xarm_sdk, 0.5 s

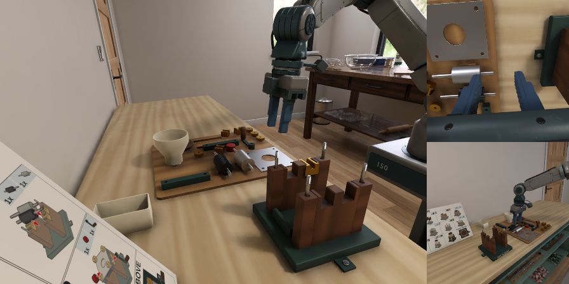R 520 -102 150, 12 0 -99, -1 100 0, 42. Base. Camera 824 374 342, -25 -89 -39, -95 30 -6
arm.set_servo_cartesian([520.0, -102.4, 150.4, 180.0, 6.9, -179.7])
arm.set_gripper_position(328)
base.move(0.0, 0.0, 0.0)

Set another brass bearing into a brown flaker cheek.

arm.set_servo_cartesian([505.5, -247.9, 125.2, 180.0, 3.9, -177.9])
